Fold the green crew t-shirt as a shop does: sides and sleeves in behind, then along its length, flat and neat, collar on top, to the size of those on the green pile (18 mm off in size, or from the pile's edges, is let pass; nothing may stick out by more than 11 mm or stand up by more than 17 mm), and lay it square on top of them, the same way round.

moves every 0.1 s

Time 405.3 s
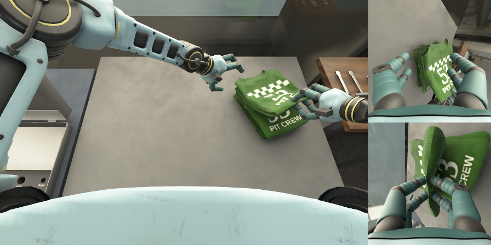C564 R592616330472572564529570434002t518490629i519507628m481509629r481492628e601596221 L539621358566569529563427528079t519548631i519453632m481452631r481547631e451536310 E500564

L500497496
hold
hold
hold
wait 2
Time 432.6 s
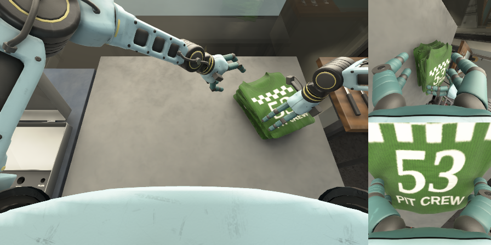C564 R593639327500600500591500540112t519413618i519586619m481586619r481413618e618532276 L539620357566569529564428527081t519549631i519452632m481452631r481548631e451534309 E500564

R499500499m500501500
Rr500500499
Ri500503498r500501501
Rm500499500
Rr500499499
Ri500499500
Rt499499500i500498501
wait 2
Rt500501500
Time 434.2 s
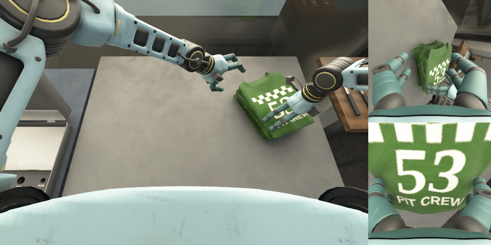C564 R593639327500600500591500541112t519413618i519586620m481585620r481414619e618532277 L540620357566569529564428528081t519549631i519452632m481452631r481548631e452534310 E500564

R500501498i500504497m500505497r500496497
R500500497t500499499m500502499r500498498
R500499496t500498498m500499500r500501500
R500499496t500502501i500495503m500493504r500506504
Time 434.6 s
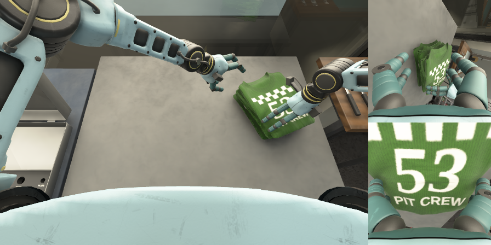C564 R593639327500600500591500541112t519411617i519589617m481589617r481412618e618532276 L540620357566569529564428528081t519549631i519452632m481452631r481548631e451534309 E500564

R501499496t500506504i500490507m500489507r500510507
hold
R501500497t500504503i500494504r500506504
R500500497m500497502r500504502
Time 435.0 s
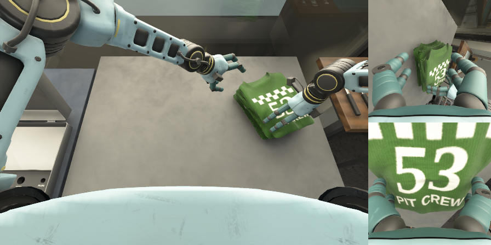C564 R594639326500600500591500541112t519415620i519582622m481580623r481418622e618532275 L540620357566569529564428527081t519549631i519452632m481452631r481548631e452534310 E500564

R500501497t500501500i500499500m500500499r500501500
Rt500497498i500504497m500506496r500496497
Rt500495496i500507495m500509494r500492495
Rt500495497i500507495m500508495r500493495
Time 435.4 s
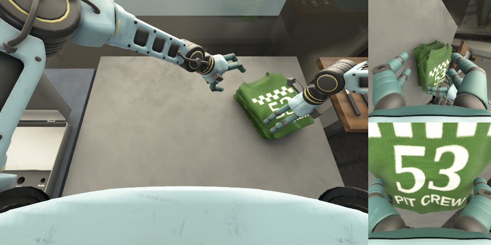C564 R594639326500600500591500541112t519413618i519587619m481586619r481413619e618532275 L540620357566569529564428528081t519549631i519452632m481452631r481548631e452534309 E500564

Rt500497498
hold
Ri500501499
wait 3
R499497499t500498498i500503497m500502498r500496497
R499496499t500497497i500505496m500504497r500495496
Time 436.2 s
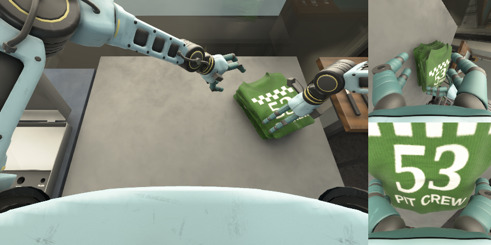C564 R594639326500600500591500541112t519410616i519588618m481590617r481411617e618532275 L539620357566569529564428528081t519549631i519452632m481452631r481548631e451534309 E500564

R499493499
R499491499t500495496i500506495m500504496r500495496
R499489499m500502498
R499487499
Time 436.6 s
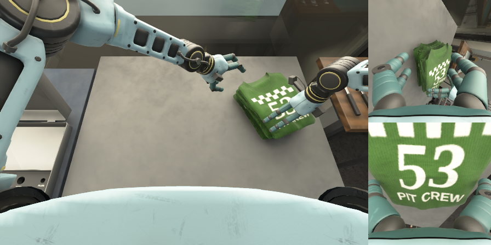C564 R594637326500600500591500541112t519407614i519591615m481592615r481406613e619531274 L539620357566569529564428528081t519549631i519452632m481452631r481548631e451534309 E500564

R499485499
R498483500
R498481501
R497480502
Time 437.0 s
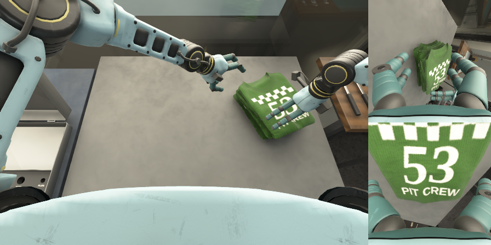C564 R593631326500600500591500541112t519406613i519591615m481592615r481406613e620530271 L539620357566569529564428528081t519549631i519452632m481452631r481548631e451534309 E500564

R497478503
R497478503
R497479503
R497481503
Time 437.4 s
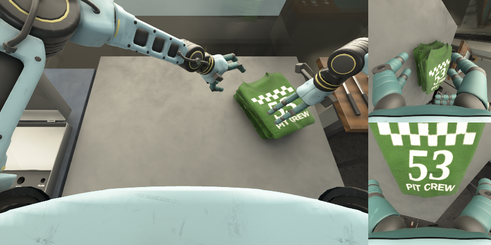C564 R593625327500600500591500541112t519406613i519591615m481592615r481406613e620528269 L539620357566569529564428528081t519549631i519452632m481452631r481548631e451534310 E500564

R498485503
R498489502
hold
hold
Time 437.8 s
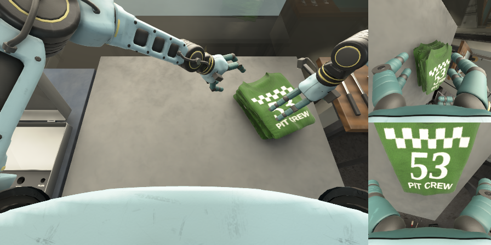C564 R592621328500600500591500541112t519406613i519591615m481592615r481406613e620527269 L539620357566569529564428528081t519549631i519452632m481452631r481548631e451534309 E500564

R499498499
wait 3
R499501497
R500503496
R500504495
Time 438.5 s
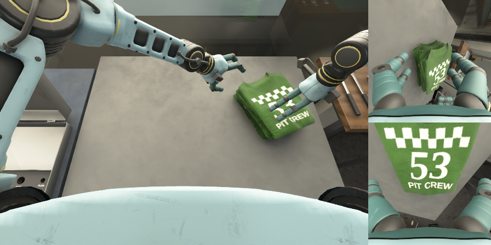C564 R592622328500600500591500541112t519406613i519591615m481592615r481406613e620527268 L539620357566569529564428528081t519549631i519452632m481452631r481548631e451534309 E500564

R500505494
R500505494
R500505494
R500505494
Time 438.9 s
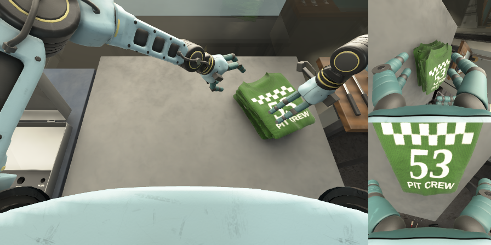C564 R593623327500600500591500541112t519406613i519591615m481592615r481406613e621528268 L539620357566569529564428528081t519549631i519452632m481452631r481548631e451534309 E500564

R500505494
R500505494
R500505494
R500505494
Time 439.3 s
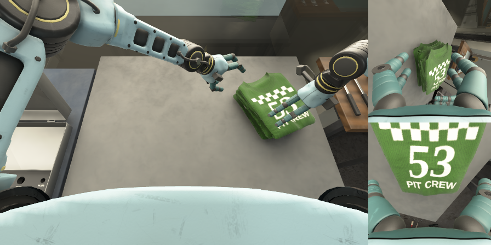C564 R593625325500600500591500541112t519406613i519591615m481592615r481406613e621528267 L539620357566569529564428528081t519549631i519452632m481452631r481548631e451534309 E500564

R500505494
R501505494
R500505494500501500500t500507505i500493504m500493504r500507505
R500504494t500513509i500487509m500487509r500513509
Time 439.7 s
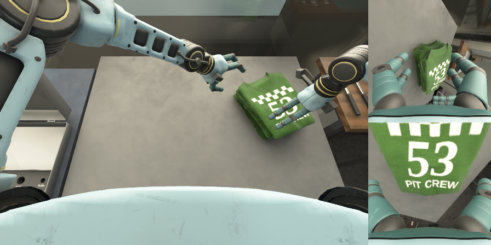C564 R593627324500600500591500540112t519408615i519590616m481590616r481407614e622529267 L539620357566569529564428528081t519549631i519452632m481452631r481548631e451534309 E500564

R500504494t500513508i500487508m500487508r500513508
Rt500512508i500488508m500488508r500513508
R500501497t500511507i500491506m500491506r500511508
Rt500513508i500486507m500486508r500512508
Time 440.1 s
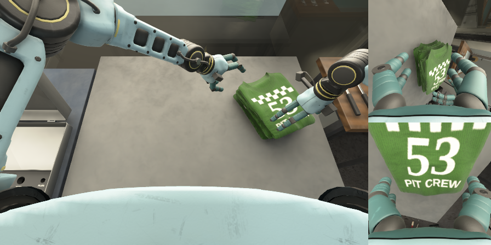C564 R594629322500600500592500540112t519424626i519575626m481576626r481422624e622530266 L539620357566569529564428528081t519549631i519452632m481452631r481548631e451534310 E500564

Rt500513506i500486505m500486506r500513507
Rt500513503i500487503m500486503r500515504
Rt500510501m500490501r500513502
Rt500505500i500494501m500495500r500507501
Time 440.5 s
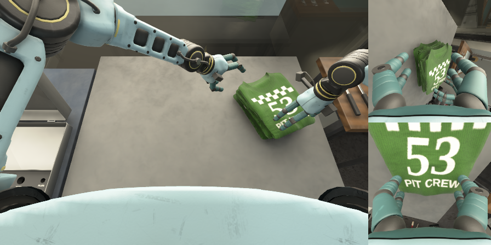C564 R594629322500600500592500540104t519441631i519560631m481560631r481439631e622530266 L539620357566569529564428528081t519549631i519452632m481452631r481548631e451534309 E500564

Rt500501500i500497500
R499500498t500506501i500489502m500490502r500509502
R499501498t500500499i500499500m500499500r500501500
R499502498t500505500i500493501m500492501r500508501
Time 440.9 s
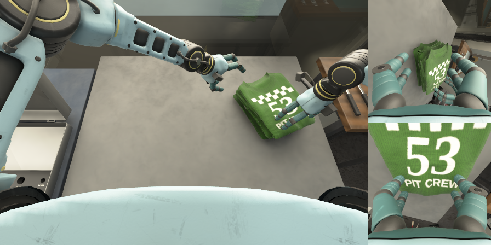C564 R594629322500600500592500540092t519445632i519554632m481554632r481445632e622530266 L539620357566569529564428528081t519549631i519452632m481452631r481548631e451534310 E500564

R499502499t500498499i500504499m500503499r500498499
R499502499t500498500
R500502499501500499500r500496499
R500502499
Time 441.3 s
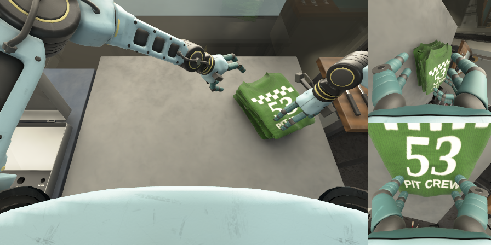C564 R594630322500600500592500540097t519443631i519556631m481556631r481444631e622530267 L539620357566569529564428528081t519549631i519452632m481452631r481548631e451534309 E500564

hold
R499502498t500505500i500495500m500495500r500504500
R499502499i500495500m500495500
R499502499t500505500i500495500r500504500
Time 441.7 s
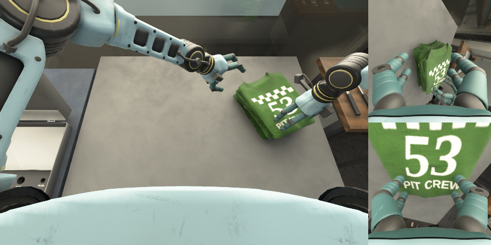C564 R594631322501600500592499540091t519446631i519554631m481553631r481446631e622530267 L539620357566569529564428528081t519549631i519452632m481452631r481548631e451534310 E500564

Rt500505500i500495500m500495500r500504500
Ri500495500r500504500
Rt500503500r500504500
Rt500507501i500490501m500490501r500510501
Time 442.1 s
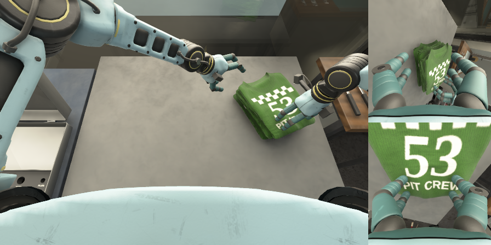C564 R594631322501600500592499540082t519451631i519549631m481549631r481450631e622530267 L539620357566569529564428528081t519549631i519452632m481452631r481548631e451534309 E500564

Rt500501500i500499500m500499500r500502500
hold
R499500498
R499501498
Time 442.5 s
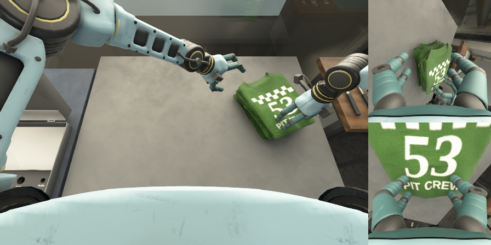C564 R594631322501600501592499540078t519453631i519547631m481547631r481453631e622530267 L539620357566569529564428528081t519549631i519452632m481452631r481548631e451534310 E500564

R499502498
R499502499
R499502499500499501500
R499502499
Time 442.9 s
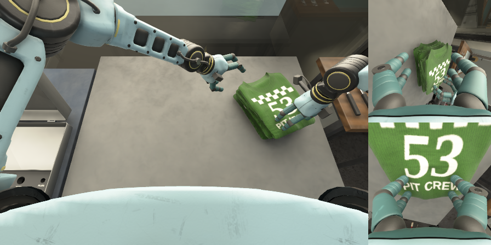C564 R594632322500600500592499540079t519452631i519547631m481548631r481452631e621530268 L539620357566569529564428528081t519549631i519452632m481452631r481548631e451534310 E500564

R500502499
R500502499500500500500
hold
R499501499
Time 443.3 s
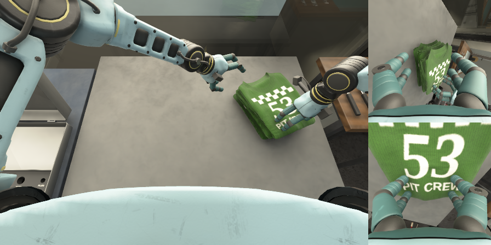C564 R594633322500600500591500540079t519452631i519548631m481548631r481452631e621531268 L539620357566569529564428528081t519549631i519452632m481452631r481548631e451534310 E500564

R499502499
R499502499
R499502499
R499502499
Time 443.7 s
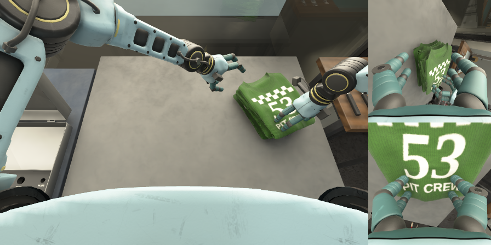C564 R594634322500600500592500540079t519452631i519548631m481548631r481452631e621531269 L539620357566569529564428528081t519549631i519452632m481452631r481548631e451534309 E500564

R499502499
R499502499
hold
hold
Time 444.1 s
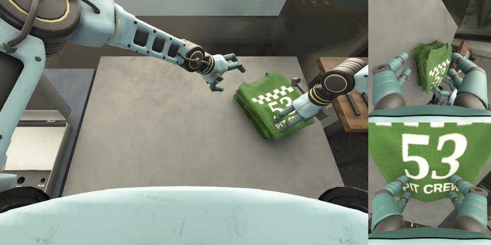C564 R594635322500600500592500540079t519452631i519548631m481548631r481452631e621531269 L539620357566569529564428527081t519549631i519452632m481452631r481548631e451534310 E500564

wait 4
Ri500501500
hold
Rt500499500
hold
hold
R499500498
R499501498
Rr500499499
R499501499499500500500t500498500i500502500m500502500r500498499
R499501499
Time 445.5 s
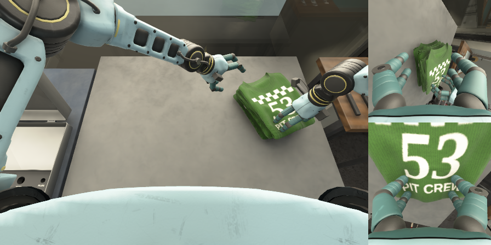C564 R594635322500600500592500540081t519452631i519549631m481548631r481452631e621531270 L539620357566569529564428528081t519549631i519452632m481452631r481548631e451534310 E500564

Rt500496500i500504500m500503500r500496500
Rm500503500r500496500
Rt500495500i500506500m500505500r500495501
Rt500495499r500495500
Rt500494499i500507499m500506499r500495500
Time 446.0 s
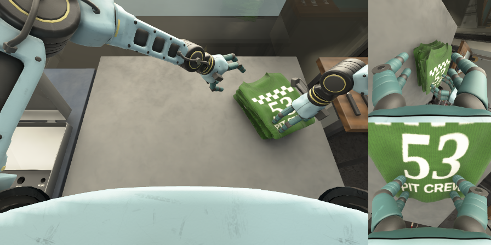C564 R594635322500600500592500540089t519447631i519552631m481552631r481447631e621531270 L540620357566569529564428527081t519549631i519452632m481452631r481548631e452535310 E500564

Rm500505499
Rt500496500i500507499m500506499r500495500
Rt500497500
hold
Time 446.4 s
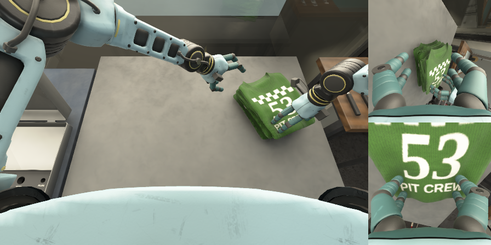C564 R594635322500600499591500540100t519442631i519558631m481558631r481442631e621531270 L540620357566569529564428528081t519549631i519452632m481452631r481548631e452535310 E500564

Rt500499500
Rt500505501i500494501m500493501r500506501
Rt500512502i500483503m500483503r500516503
Rt500517502i500474502m500473502r500525502
Rt500514501m500478501
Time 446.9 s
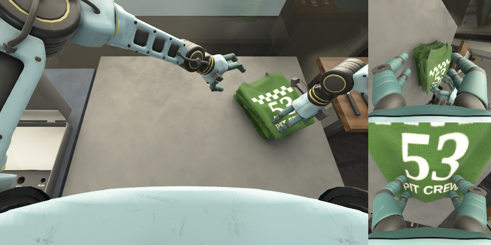C564 R594635322500600500591500540080t519451632i519548633m481545633r481453633e621531270 L540620357566569529564428527081t519549631i519452632m481452631r481548631e452535310 E500564

Rt500508499i500488499m500489499r500511499
Rt500507499i500491498m500494498r500507498
Rt500509499i500491498m500494498r500507498
Rt500510499i500489498m500492498r500509498
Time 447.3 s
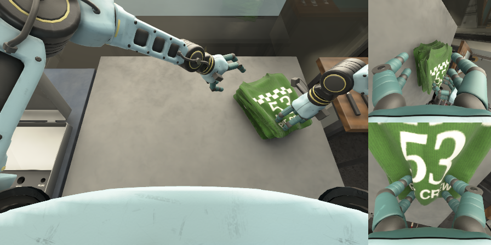C564 R594635322500600500592500540058t519461631i519536632m481533631r481465632e621531270 L540620357566569529564428528081t519549631i519452632m481452631r481548631e452535310 E500564

Rt500508499i500492499
Rt500507499i500494499
hold
Rt500504500i500497500
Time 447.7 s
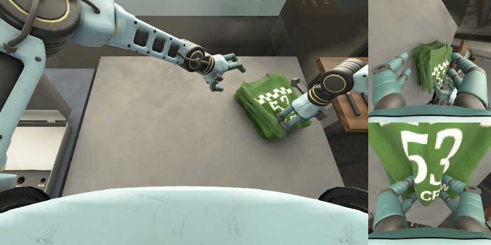C564 R594635322500600500592500540044t519469630i519530630m481527630r481471631e621531270 L540620357566569529564428528081t519549631i519452632m481452631r481548631e452535310 E500564

Rr500501500
Ri500498500
hold
Rm500500501
Ri500499500
Rt500501500r500500501
hold
hold
hold
Rr500500499
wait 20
R500498498
R500496498
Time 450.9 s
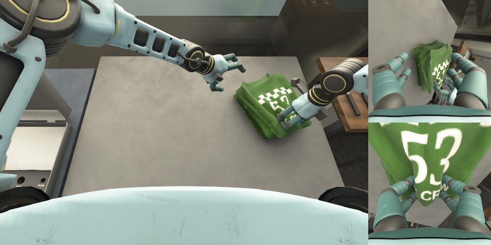C564 R594635322500600500592500540043t519470631i519530631m481528631r481470631e621531270 L540620357566569529564428528081t519549631i519452632m481452631r481548631e452535310 E500564

R500495499
hold
R499497499501500500500
hold
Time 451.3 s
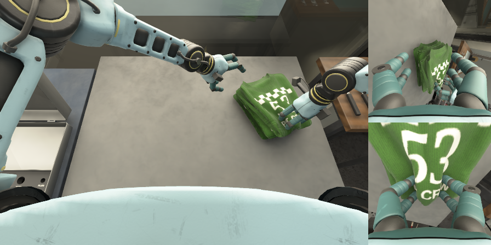C564 R594634322500600500592500540042t519470631i519529631m481528631r481470631e621531269 L539620357566569529564428528081t519549631i519452632m481452631r481548631e451534309 E500564

hold
hold
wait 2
R499500499m500501500
R499501499i500501500m500502500
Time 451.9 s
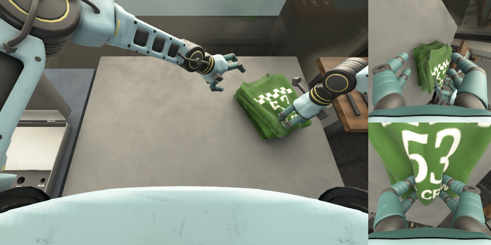C564 R594634322500600500592500540042t519471631i519529631m481528631r481470631e621531269 L539620357566569529564428528081t519549631i519452632m481452631r481548631e451534309 E500564

R500502499t500498500i500503500m500504500r500498500
hold
Rt500496500i500504500m500504500r500497500
hold
Rt500497500i500503500
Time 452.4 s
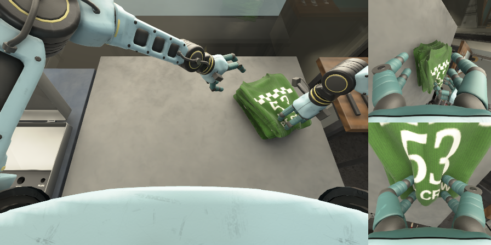C564 R594635322500600500592500540049t519467631i519532631m481532631r481468631e621531269 L539620357566569529564428528081t519549631i519452632m481452631r481548631e451534310 E500564

Rt500498501i500503501
Rt500496501i500504501m500503500r500497501
Ri500504500
Rt500496500i500505500m500504500r500496500
Rt500497500
Rt500495500i500506500m500504500r500496500
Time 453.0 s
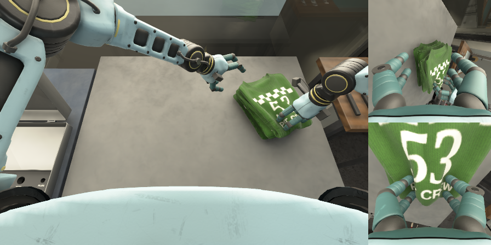C564 R594635322500600500592500540060t519462631i519538631m481536631r481464631e621531269 L539620357566569529564428528081t519549631i519452632m481452631r481548631e451534310 E500564

hold
Rt500495499i500506500m500504500r500496500
hold
Rt500496499i500505500m500504500r500496500
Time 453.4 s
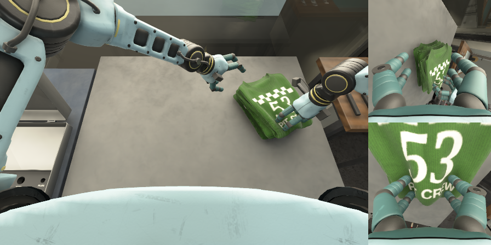C564 R594635322500600500592500540071t519456631i519544631m481540631r481460631e621531269 L539620357566569529564428528081t519549631i519452632m481452631r481548631e451534310 E500564

hold
Rr500498500
Rt500500501i500501499
Rt500502501i500500499
Rm500498500r500502500
Rt500506500i500493501m500491500r500508500
Rt500510499i500486500m500485499r500515499
Rt500510499i500485500m500486499r500514499
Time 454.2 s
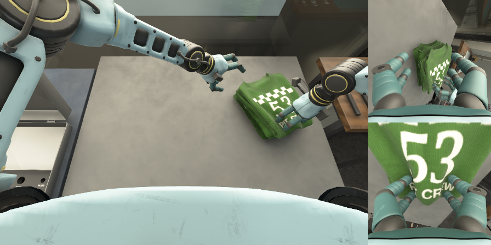C564 R594635322500600500591500540062t519461631i519540631m481534631r481465631e621531269 L539620357566569529564428528081t519549631i519452632m481452631r481548631e451534310 E500564

Rt500508500
Rt500506500i500493499m500494499r500506499
Rt500505500
Rt500504500i500498500m500498500r500503500
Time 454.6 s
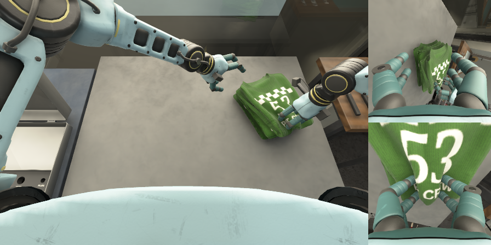C564 R594635322500600500592500540043t519470631i519529630m481525630r481474630e621531269 L539620357566569529564428528081t519549631i519452632m481452631r481548631e451534310 E500564

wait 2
Rt500502500i500499500
hold
Rm500499500
Ri500498500m500498500
Rt500495501i500504501m500504502r500495502
Rt500476502i500523502m500525503r500475503
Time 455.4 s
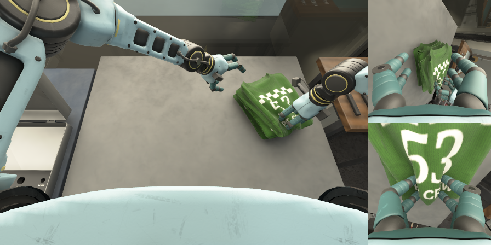C564 R594635322500600500592500540045t519470631i519531631m481527631r481473631e621531269 L540620357566569529564428528081t519549631i519452632m481452631r481548631e451534310 E500564

Rt500461498i500541497m500545497r500455497
Rt500461494i500541493m500545493r500455493
Rt500467489i500535489m500538488r500463488
Rt500479490i500521490m500519492r500480491
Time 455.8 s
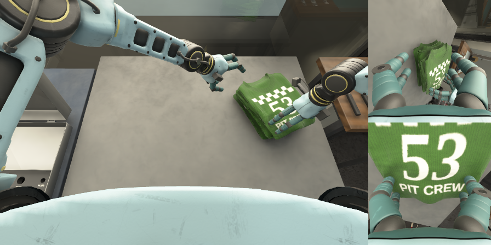C564 R594635322500600500592500540112t519423625i519576625m481575626r481424626e621531269 L540620357566569529564428528081t519549631i519452632m481452631r481548631e451534310 E500564

Rt500494497i500506497m500506497r500494497
Rt500503502i500498501m500499501r500502501
Rt500500499i500490505m500490505r500511505
Rt500517506i500465512m500464512r500537512
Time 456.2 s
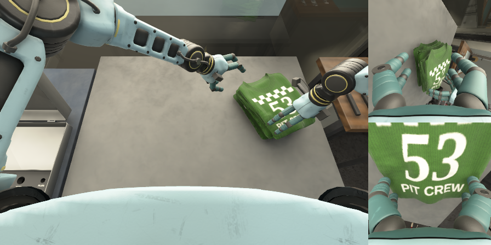C564 R594635322500600500592500540112t519421623i519574626m481573627r481427627e621531269 L539620357566569529564428528081t519549631i519452632m481452631r481548631e451534310 E500564

Rt500523508i500457511m500456511r500544511
Rt500518507i500470508m500469507r500531507
Rt500514506i500482499m500482498r500518498
R499501498t500506503i500495498m500497497r500504497
